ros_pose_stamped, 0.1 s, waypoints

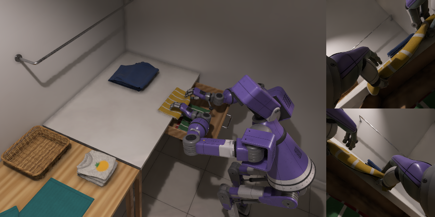R 631 -200 832, 77 7 -64, 61 20 76, 0, tips 16 39 125, 20 55 127, 4 53 126, -13 48 122. L 635 -32 826, 77 7 -64, -64 8 -76, 58, tips 15 -10 124, 21 -83 125, 4 -84 125, -13 -83 122. Base. Camera 122 1119 2032, 34 -64 -69, -86 -51 5
right_pose: {position: {x: 0.6312, y: -0.1996, z: 0.8325}, orientation: {x: 0.560, y: 0.710, z: 0.294, w: 0.310}}
right_gripper: {position: 0.0000}
right_thumb: {thumb_x: 0.0155, thumb_y: 0.0390, thumb_z: 0.1249}
right_index: {index_x: 0.0203, index_y: 0.0546, index_z: 0.1267}
right_middle: {middle_x: 0.0040, middle_y: 0.0530, middle_z: 0.1263}
right_ring: {ring_x: -0.0125, ring_y: 0.0478, ring_z: 0.1219}
left_pose: {position: {x: 0.6346, y: -0.0316, z: 0.8264}, orientation: {x: -0.625, y: 0.655, z: -0.262, w: 0.334}}
left_gripper: {position: 0.0579}
left_thumb: {thumb_x: 0.0152, thumb_y: -0.0104, thumb_z: 0.1245}
left_index: {index_x: 0.0211, index_y: -0.0827, index_z: 0.1254}
left_middle: {middle_x: 0.0042, middle_y: -0.0838, middle_z: 0.1253}
left_ring: {ring_x: -0.0126, ring_y: -0.0825, ring_z: 0.1218}
base: {forward: 0.0000, left: 0.0000, turn_left: 0.000}

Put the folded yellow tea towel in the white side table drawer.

right_pose: {position: {x: 0.6319, y: -0.1994, z: 0.8308}, orientation: {x: 0.561, y: 0.712, z: 0.291, w: 0.305}}
right_thumb: {thumb_x: 0.0198, thumb_y: 0.0772, thumb_z: 0.1043}
right_index: {index_x: 0.0192, index_y: 0.0291, index_z: 0.1147}
right_middle: {middle_x: 0.0049, middle_y: 0.0400, middle_z: 0.1194}
right_ring: {ring_x: -0.0122, ring_y: 0.0472, ring_z: 0.1212}
left_pose: {position: {x: 0.6324, y: -0.0321, z: 0.8284}, orientation: {x: -0.630, y: 0.652, z: -0.260, w: 0.331}}
left_gripper: {position: 0.0503}
left_thumb: {thumb_x: 0.0152, thumb_y: -0.0114, thumb_z: 0.1245}
left_index: {index_x: 0.0211, index_y: -0.0797, index_z: 0.1255}
left_middle: {middle_x: 0.0042, middle_y: -0.0818, middle_z: 0.1253}
left_ring: {ring_x: -0.0126, ring_y: -0.0805, ring_z: 0.1218}
base: {forward: 0.0003, left: 0.0000, turn_left: 0.000}
